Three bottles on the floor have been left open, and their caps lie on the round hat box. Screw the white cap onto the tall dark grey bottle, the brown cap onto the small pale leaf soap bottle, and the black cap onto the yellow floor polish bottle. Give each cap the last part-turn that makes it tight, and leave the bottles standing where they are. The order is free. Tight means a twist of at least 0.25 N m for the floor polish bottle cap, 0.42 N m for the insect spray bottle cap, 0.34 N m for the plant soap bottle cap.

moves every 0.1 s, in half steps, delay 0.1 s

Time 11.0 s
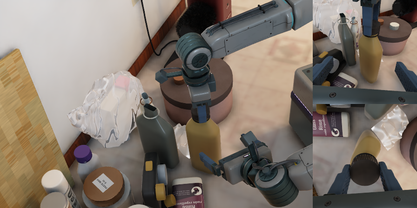C545 R501713443500600500490500600048e585647473 L512711412458541581590507543110e614647383

R504516502500618500500
R505516504500638500500
R505516504500644500500
R505516504500646500500
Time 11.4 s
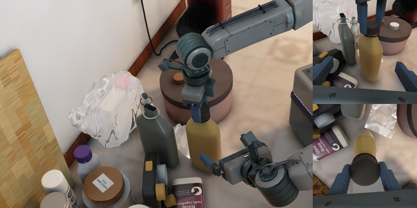C545 R501713443500600500546500589048e585647473 L512711412458541581590507543110e614647383

R507516502500646500500
R507516502500648500500
R507516502500648500500 L500498500
R507516502500648500500
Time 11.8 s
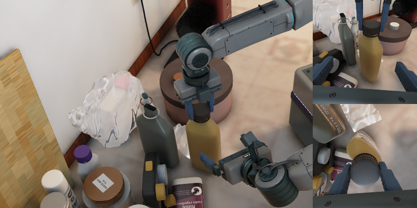C545 R501714443500600500596500527048e585647473 L512711412458541581590507543110e614647383

R507516502500648500500
R507518502500648500500
R506518501500648500500
R506518501500648500500
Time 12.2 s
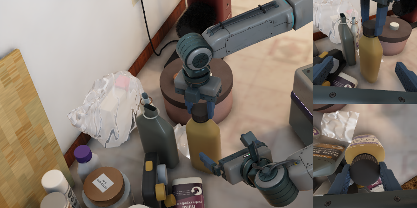C545 R501714443500600500584500446048e586647473 L512711412458541581590507543110e614647383

R506518501500648500500
R506518501500648500500
R506518501500648500500
R506518501500648500500
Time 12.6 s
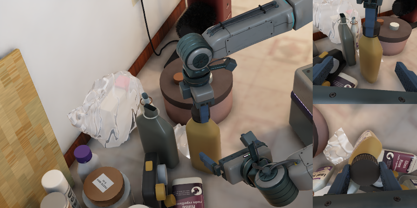C545 R501714443500600500516500401048e586647473 L512711412458541581590507543110e614647383

R506518501500644500500
R506518501500624500500
R506516501500598500500
R506516501500560500500
